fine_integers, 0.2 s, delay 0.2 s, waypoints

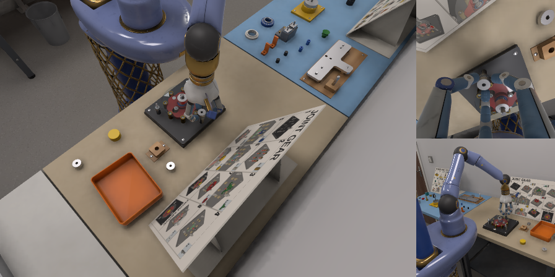R 458 -124 928, 0 -1 -100, -87 -49 1, 28, tips 0 -22 146, 17 11 146, -21 11 147. Base. Camera 736 -418 1517, -30 36 -88, 73 68 3
45846,-12439,92782,27035,-15770,43,2750,0,-2174,14565,1701,1054,14558,-2052,1146,14658,0,0,0

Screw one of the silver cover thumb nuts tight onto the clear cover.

45772,-12373,92780,31168,-2633,-120,3294,0,-2430,14655,2127,1282,14657,-2216,1261,14589,-6,49,2
